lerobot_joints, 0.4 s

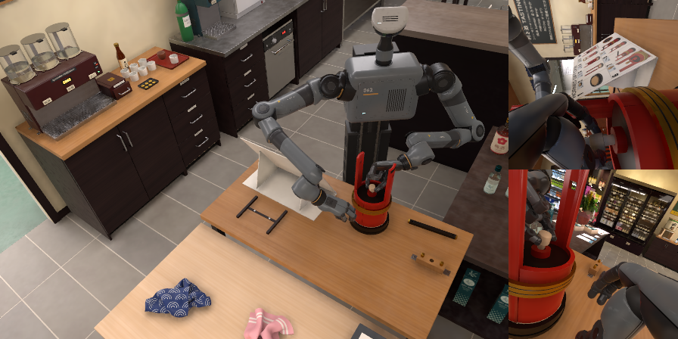R joints 38 79 -52 109 122 -46 -39, 494 -198 151, -20 27 -94, 50 86 14, 48, tips 17 14 123, 26 79 124, 6 79 124, -13 40 67. L joints 8 37 -44 137 55 -44 -79, 406 -74 206, 63 -53 -57, 53 83 -19, 8, tips 17 -30 123, 25 -65 125, 6 -44 66, -13 -42 58. Torso joints 777. Base. Camera 1499 -365 1361, -73 -11 -68, -4 99 -12
{"right_j1.pos": 38.3, "right_j2.pos": 78.6, "right_j3.pos": -52.3, "right_j4.pos": 108.7, "right_j5.pos": 122.3, "right_j6.pos": -45.9, "right_j7.pos": -38.8, "right_grip.pos": 50, "right_thumb_x.pos": 17.1, "right_thumb_y.pos": 14.2, "right_thumb_z.pos": 123.1, "right_index_x.pos": 26.5, "right_index_y.pos": 78.8, "right_index_z.pos": 124.4, "right_middle_x.pos": 5.6, "right_middle_y.pos": 79.5, "right_middle_z.pos": 124.1, "right_ring_x.pos": -13.1, "right_ring_y.pos": 40.5, "right_ring_z.pos": 66.6, "left_j1.pos": 7.8, "left_j2.pos": 36.6, "left_j3.pos": -43.8, "left_j4.pos": 136.9, "left_j5.pos": 54.5, "left_j6.pos": -43.8, "left_j7.pos": -79.1, "left_grip.pos": 8, "left_thumb_x.pos": 17.2, "left_thumb_y.pos": -29.6, "left_thumb_z.pos": 123.3, "left_index_x.pos": 25.1, "left_index_y.pos": -64.6, "left_index_z.pos": 124.5, "left_middle_x.pos": 5.6, "left_middle_y.pos": -43.9, "left_middle_z.pos": 66.4, "left_ring_x.pos": -13.5, "left_ring_y.pos": -42.2, "left_ring_z.pos": 58.4, "t1.pos": 776.7, "forward.pos": 0.0, "left.pos": 0.0, "turn_left.pos": 0.0}

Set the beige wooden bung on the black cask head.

{"right_j1.pos": 38.4, "right_j2.pos": 78.6, "right_j3.pos": -52.3, "right_j4.pos": 108.8, "right_j5.pos": 122.3, "right_j6.pos": -45.9, "right_j7.pos": -38.8, "right_grip.pos": 50, "right_thumb_x.pos": 17.2, "right_thumb_y.pos": 14.3, "right_thumb_z.pos": 123.1, "right_index_x.pos": 26.0, "right_index_y.pos": 78.8, "right_index_z.pos": 124.4, "right_middle_x.pos": 5.6, "right_middle_y.pos": 79.5, "right_middle_z.pos": 124.1, "right_ring_x.pos": -13.2, "right_ring_y.pos": 40.5, "right_ring_z.pos": 66.6, "left_j1.pos": 4.8, "left_j2.pos": 38.2, "left_j3.pos": -43.1, "left_j4.pos": 136.5, "left_j5.pos": 60.1, "left_j6.pos": -37.2, "left_j7.pos": -87.2, "left_grip.pos": 0, "left_thumb_x.pos": 18.5, "left_thumb_y.pos": -34.4, "left_thumb_z.pos": 122.2, "left_index_x.pos": 25.1, "left_index_y.pos": -60.0, "left_index_z.pos": 123.3, "left_middle_x.pos": 5.6, "left_middle_y.pos": -43.9, "left_middle_z.pos": 66.5, "left_ring_x.pos": -13.6, "left_ring_y.pos": -42.1, "left_ring_z.pos": 58.5, "t1.pos": 776.5, "forward.pos": 0.0, "left.pos": 0.0, "turn_left.pos": 0.0}
